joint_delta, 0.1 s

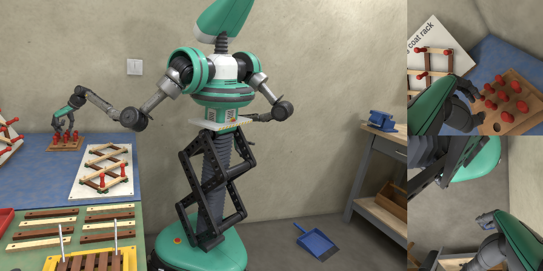R joints -55 10 0 131 0 -109 0, -55 -262 -18, -94 -18 -28, 29 -4 -95, 96, tips 15 -12 123, 21 106 124, 4 106 125, -13 107 122, -28 104 102. L joints 21 35 8 82 6 -79 44, 512 550 92, 1 -2 -100, -55 -84 1, 26, tips 15 -27 124, 24 -67 125, 6 -67 126, -10 -40 66, -21 -39 59. Torso joints 318. Base. Camera -808 957 557, 64 -69 -34, -71 -70 9

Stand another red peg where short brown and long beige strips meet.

R499500500500500501500500t500500500i500500500m500500500r500500500 L541483472456461505534501t500501501m500501499r500500500l500501501 B500500500
